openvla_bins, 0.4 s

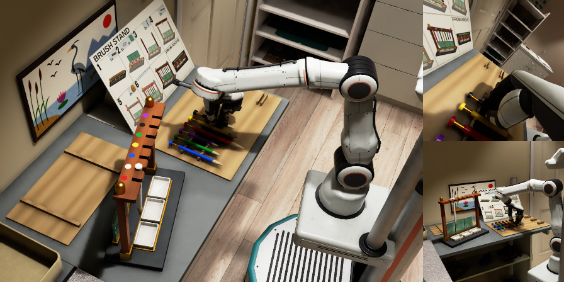R 14 -79 1760, -7 69 72, 45 -63 64, 18, tips 21 46 177, 34 85 178, 9 85 178, -14 57 94, -31 55 85. Base. Camera 2159, 7 -68 -73

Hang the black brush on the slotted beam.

128 128 128 128 128 128 16 128 134 127 128 123 128 128 124 128 128 128 128 128 128 128 128 128 128
